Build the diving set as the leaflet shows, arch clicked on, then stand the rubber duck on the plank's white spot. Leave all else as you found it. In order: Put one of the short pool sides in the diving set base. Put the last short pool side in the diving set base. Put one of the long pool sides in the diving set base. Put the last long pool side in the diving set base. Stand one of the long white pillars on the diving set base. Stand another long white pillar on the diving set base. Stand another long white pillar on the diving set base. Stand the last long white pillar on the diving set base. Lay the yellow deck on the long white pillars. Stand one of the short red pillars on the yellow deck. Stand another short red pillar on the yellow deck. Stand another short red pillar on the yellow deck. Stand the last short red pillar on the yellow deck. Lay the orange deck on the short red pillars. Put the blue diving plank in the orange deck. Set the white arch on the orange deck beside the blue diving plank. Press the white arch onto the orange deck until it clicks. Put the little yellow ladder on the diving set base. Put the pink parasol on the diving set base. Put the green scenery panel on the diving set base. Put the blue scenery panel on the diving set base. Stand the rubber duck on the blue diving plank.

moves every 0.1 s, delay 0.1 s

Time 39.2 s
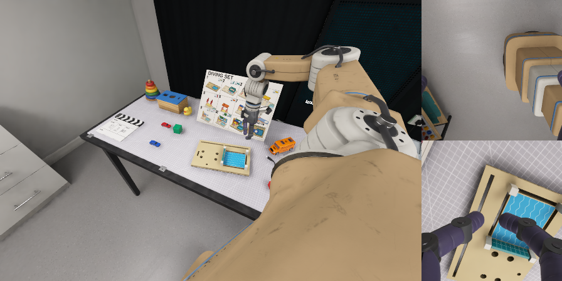C545 R543628387500600500512500401014t500484646i500515647e576539350 L370562224500600500565500576126t500575646i500426647e400491179 E450545

hold
hold
B498499497
B491495488
B481489475
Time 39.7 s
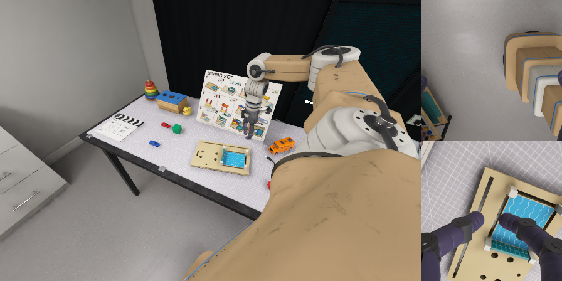C545 R544628387500600500512500401014t500484646i500515647e576539350 L370562224500600500565500576126t500575646i500426647e400491178 E450545

B472484461
B463480449
B455476440
B449473432
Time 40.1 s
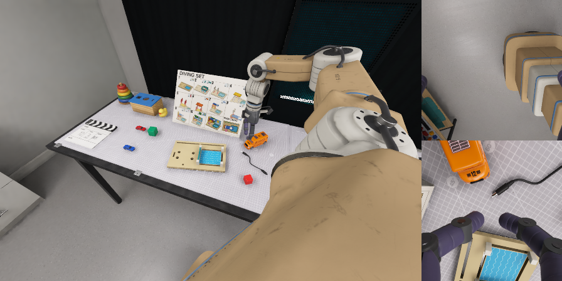C545 R544628387500600500512500401014t500484646i500515647e572539351 L371562224500600500565500576126t500575646i500426647e399491176 E450545

B444471426
B443471424
B444471425
B445471426
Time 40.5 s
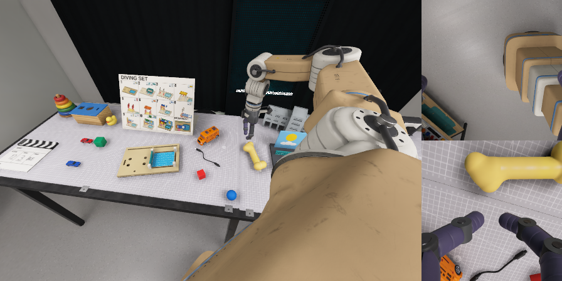C545 R543628387500600499512500401014t500484646i500515647e576539349 L370562224500600500565500576126t500575646i500426647e399491178 E450545

B451474434
B457477442
B465481453
B474485464
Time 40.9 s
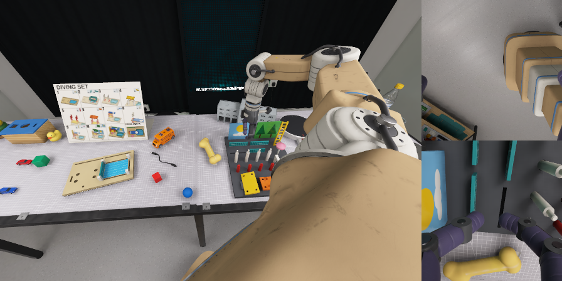C545 R543628387500600500512500401014t500484646i500515647e570539352 L369562224500600500565500576126t500575646i500426647e397491177 E450545

B485491479
hold
hold
hold
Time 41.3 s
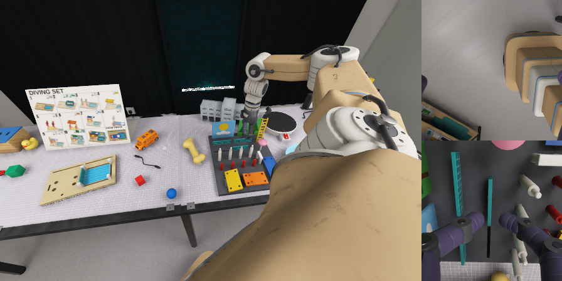C545 R542628387500600500512500401014t500484646i500515647e575539350 L369562224500600500565500576126t500575646i500426647e398491179 E450545

hold
hold
hold
hold
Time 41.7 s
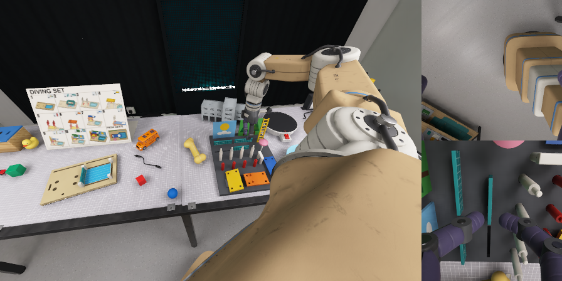C545 R543628387500600500512500401014t500484646i500515647e576539350 L370562224500600500565500576126t500575646i500426647e400491179 E450545

hold
hold
hold
R500508499
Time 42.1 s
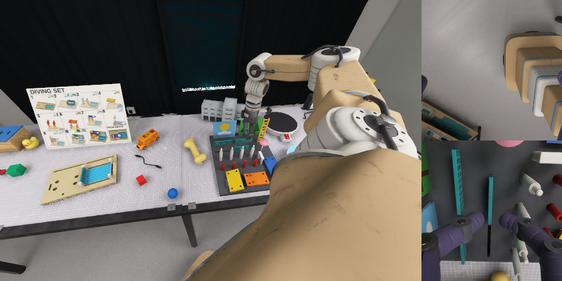C545 R543628387500600500512500401014t500484646i500515647e576539350 L370562224500600500565500576126t500575646i500426647e400491179 E450545

R500519499
R499529499501499500500
R499533499
R500529499
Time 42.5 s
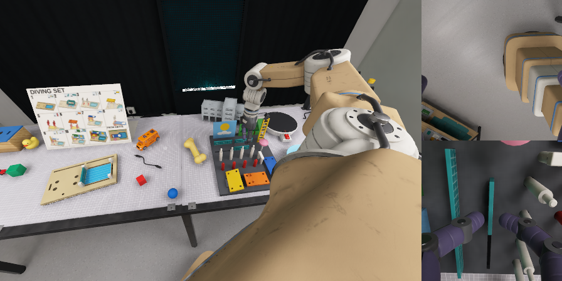C545 R543637387500600500513500401014t500484646i500515647e574541351 L370562224500600500565500576126t500575646i500426647e400491179 E450545

R500522499
R500515499
R500510499
R501504498
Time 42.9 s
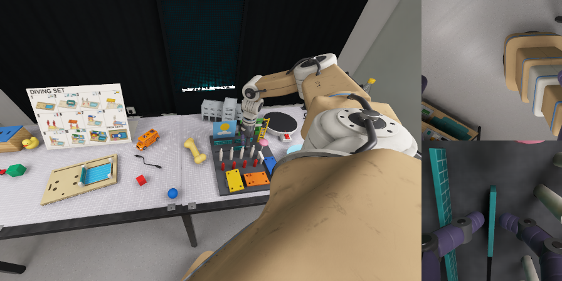C545 R543647388500600500513500401014t500484646i500515647e570545352 L370562224500600500565500576126t500575646i500426647e400491179 E450545

R501500498
hold
Rt500505500i500495500
hold
Rt500505500i500495500
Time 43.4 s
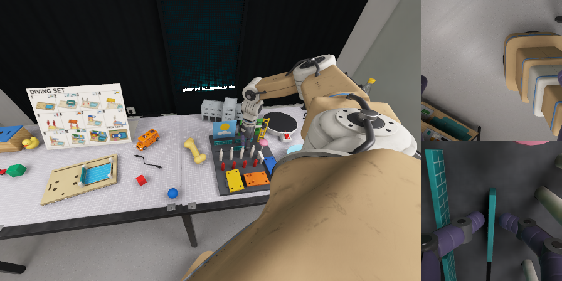C545 R543648388500600500513500401012t500485646i500514647e570545352 L370562224500600500565500576126t500575646i500426647e400491179 E450545

Rt500505500i500495500
Rt500505500i500495500
Rt500506497i500490496
Rt500518490i500472484
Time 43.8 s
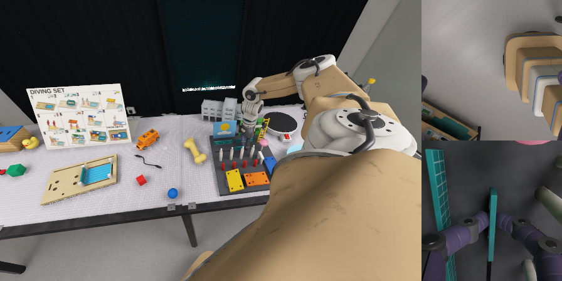C545 R543648388500600500513500401003t500490647i500510647e570545352 L370562224500600500565500576126t500575646i500426647e400491179 E450545

Rt500528480i500459468
Rt500531478i500456464
hold
Rt500530480i500456465
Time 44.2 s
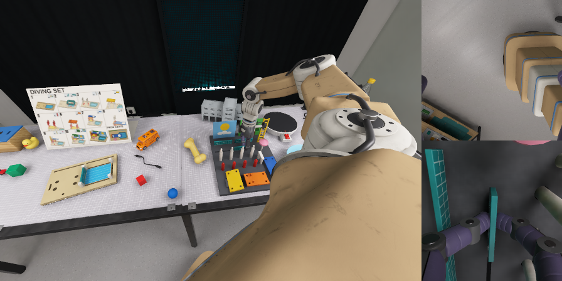C545 R543648388500600500513500401000t500493645i500508646e570545352 L370562224500600500565500576126t500575646i500426647e400491179 E450545

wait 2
R500490499
R500480499
R501466499
R500457498
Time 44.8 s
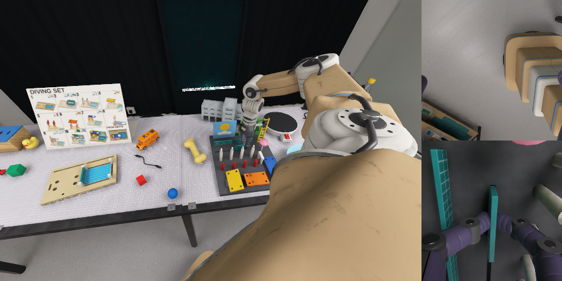C545 R543644388500600500513500401000t500493645i500508646e572544352 L370562224500600500565500576126t500575646i500426647e400491179 E450545

R498451497500496500500
R496451496500492500500
R493466496499488499500
R491483495499484499500
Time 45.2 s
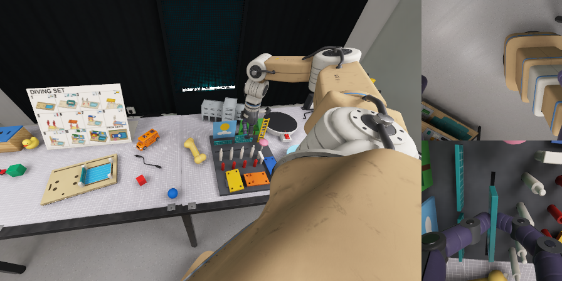C545 R542626387499600501518501402000t500493645i500508646e577539350 L370562224500600500565500576126t500575646i500426647e400491179 E450545

R489492494499481499500
R490496494500482500500
R490497494500482500500
R490497494500482500500
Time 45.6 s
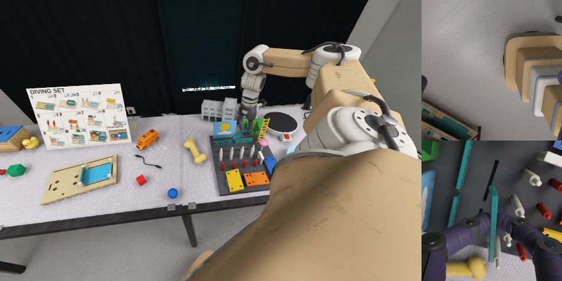C545 R538621385500600500542500409000t500493645i500508646e575538350 L370562224500600500565500576126t500575646i500426647e400491179 E450545

R490497494500482500500e491494503 Le500500503
R490497495500482500500e491493503
R490496495500482500500e491494503
R490497494500482500500e492497503
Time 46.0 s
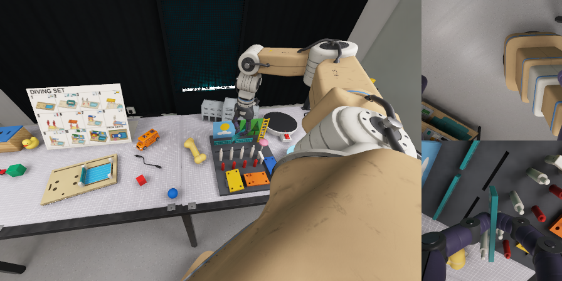C545 R534621384500600500565500424000t500493645i500508646e573536351 L370562224500600500565500576126t500575646i500426647e400491179 E450545

R490497494500482500500e493497503
R490497494500482500500e492497503
R490497494500482500500
R490497494500482500500
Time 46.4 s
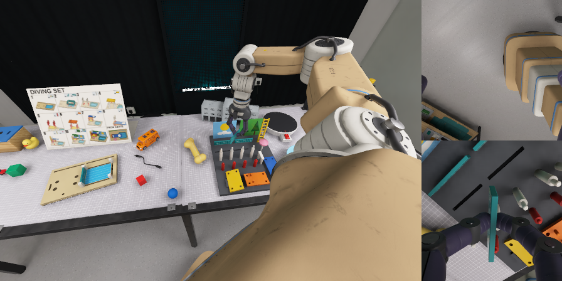C545 R529620382500600500583500444000t500493645i500508646e570535352 L370562224500600500565500576126t500575646i500426647e400491179 E450545

R490497494500482500500
R490497494500482500500t500529481i500456464
R491497495500484500500
R492497495500486500500
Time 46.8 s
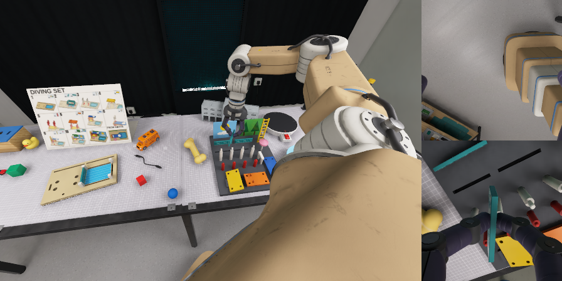C545 R525620380500600500595500468000t500493645i500508646e568534353 L370562224500600500565500576126t500575646i500426647e400491179 E450545

R494497496500489501500
R497498497500493501500
R499498498500497500500
hold
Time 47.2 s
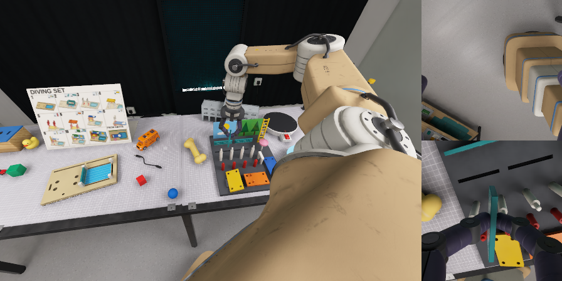C545 R522620379500600500599500484000t500493645i500508646e566534354 L370562224500600500565500576126t500575646i500426647e400491179 E450545

hold
hold
B502501503
B507505512
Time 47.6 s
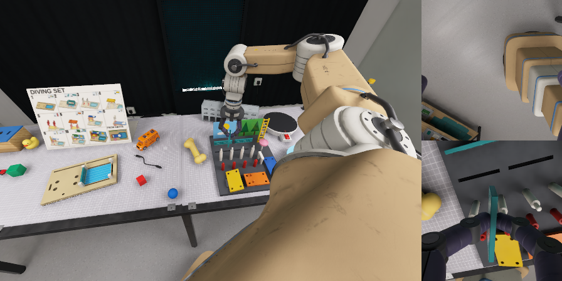C545 R522620379500600500599500484000t500493645i500508646e566534354 L370562224500600500565500576126t500575646i500426647e400491179 E450545

B515510524
B522515537
B529520548
B534524556
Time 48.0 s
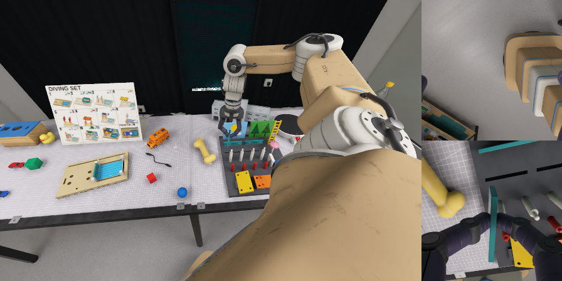C545 R521620379500600500599500484000t500493645i500508646e564534354 L369562224500600500565500576126t500575646i500426647e398491179 E450545

R501498498501500500500 B538527564
B541530570
B542531571
B542530569
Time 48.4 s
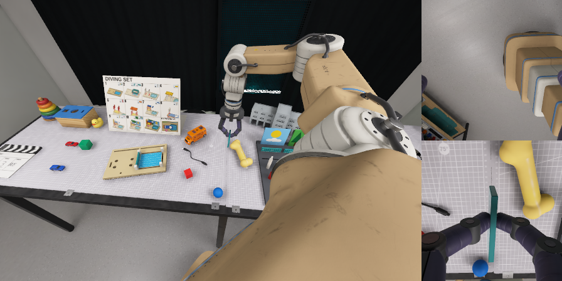C545 R522620379500600500599500484000t500493645i500508646e566534353 L370562224500600500565500576126t500575646i500426647e399491178 E450545

B539528566
B535526560
R502498498 B530522551
B525517540
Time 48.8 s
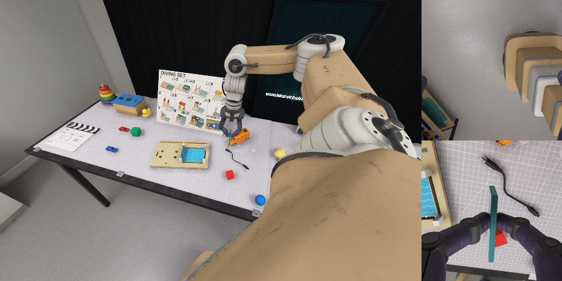C545 R523620379500600500599500484000t500493645i500508646e567534353 L370562224500600500565500576126t500575646i500426647e401491178 E450545

B517511528
Ri500455463 B509506515
hold
hold
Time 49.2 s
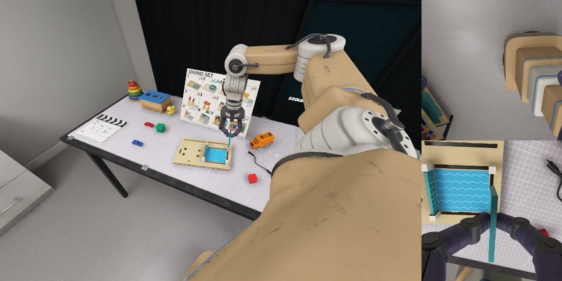C545 R523619379500600500599500484000t500493645i500508646e568534353 L371562224500600500565500576126t500575646i500426647e401491178 E450545

hold
hold
hold
hold
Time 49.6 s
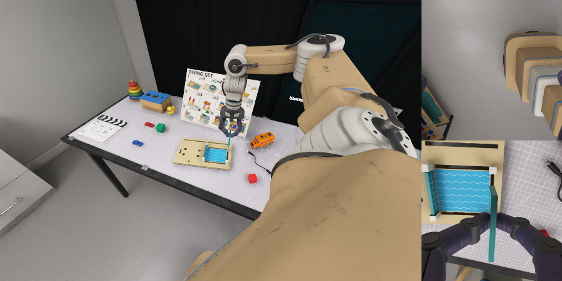C545 R522620379500600500599500484000t500493645i500508646e566534354 L370562224500600500565500576126t500575646i500426647e400491179 E450545

hold
hold
hold
hold
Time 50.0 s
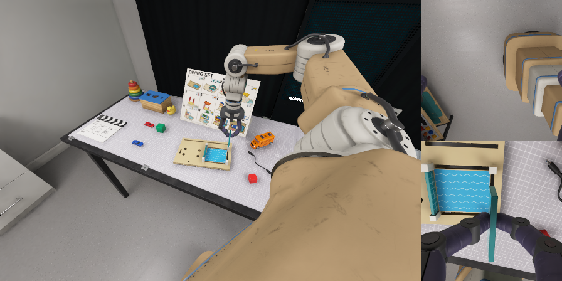C545 R522620379500600500599500484000t500493645i500508646e566534354 L370562224500600500565500576126t500575646i500426647e400491179 E450545

R500508498501500499500
R500518498502500497500
R499527497502500495500
R498531497503500495500
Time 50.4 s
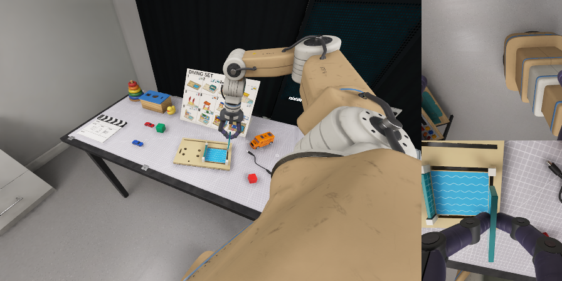C545 R522624379502600501599498484000t500493645i500508646e565535354 L370562224500600500565500576126t500575646i500426647e400491179 E450545

R499528498503500496500
R501521498
R501512498
R500507498500500500500
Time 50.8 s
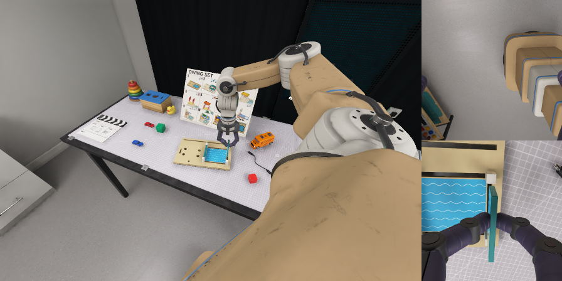C545 R522636378508600504598492484000t500493645i500508646e559539356 L370562224500600500565500576126t500575646i500426647e400491179 E450545

R500504499
R500503499
hold
hold
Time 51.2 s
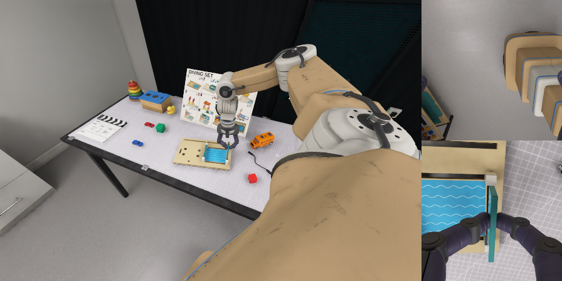C545 R522639378509600504598492484000t500493645i500508646e557541356 L370562224500600500565500576126t500575646i500426647e400491179 E450545

hold
R500499497501500500500
R500501496
R500502496
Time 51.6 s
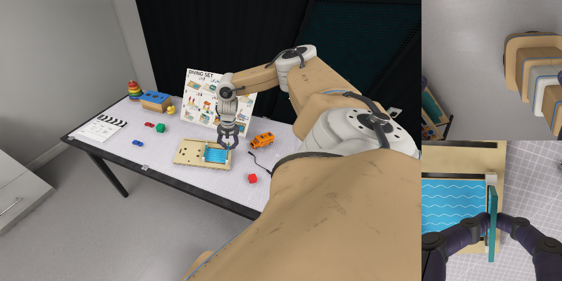C545 R522639378508600505598492484000t500493645i500508646e558541356 L370562224500600500565500576126t500575646i500426647e400491179 E450545

R500502498
R500502500498500500500
R501503501495500501500
R501504501495500501500
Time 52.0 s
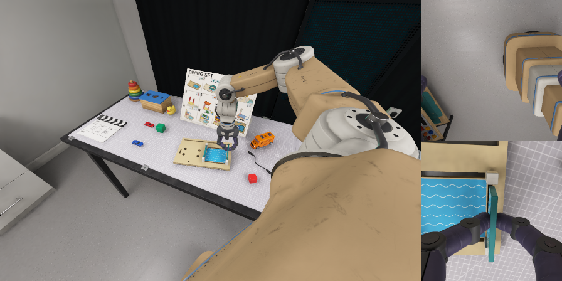C545 R522641378508600503598492484000t500493645i500508646e557542356 L370562224500600500565500576126t500575646i500426647e400491179 E450545

R500505501496500501500
R500506500t500528482i500455462
R501506499
R501503498
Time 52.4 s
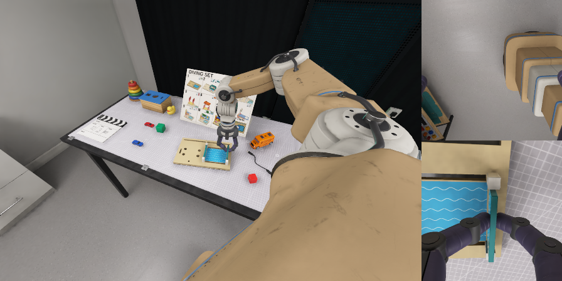C545 R522644378507600498599492485000t500493645i500508646e555543356 L370562224500600500565500576126t500575646i500426647e400491179 E450545

hold
hold
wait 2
R500499499499500500500
R500500499
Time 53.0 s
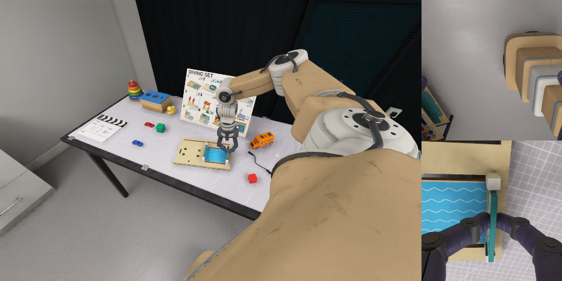C545 R522645378507600498599492485000t500493645i500508646e555544356 L370562224500600500565500576126t500575646i500426647e400491179 E450545

R500501499
R500501499
R501502499
R501503499
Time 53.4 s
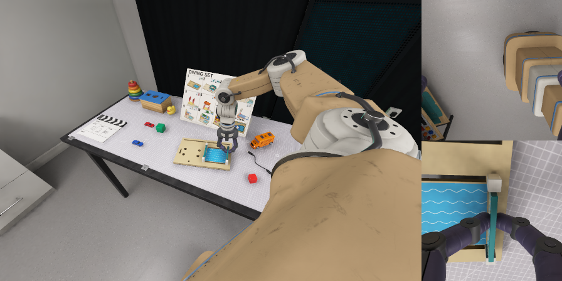C545 R522646378507600497599492485000t500493645i500508646e554544356 L370562224500600500565500576126t500575646i500426647e400491179 E450545

R500504499
R500504498
R500503498
R500501499
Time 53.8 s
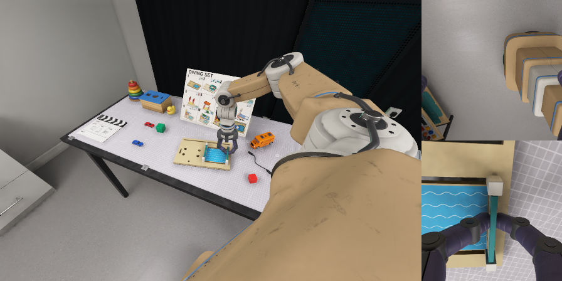C545 R522648378507600497599492485000t500493645i500508646e553546356 L370562224500600500565500576126t500575646i500426647e400491179 E450545

R500500499
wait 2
R500498499
hold
R500499499
hold
